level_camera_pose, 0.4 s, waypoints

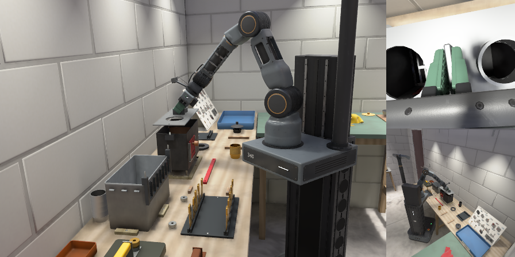R -83 315 1536, -63 76 13, 19 0 98, 8. Base. Camera 594, -1 26 97, 100 4 0
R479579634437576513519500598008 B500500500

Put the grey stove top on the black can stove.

R479582634437577512519500598000
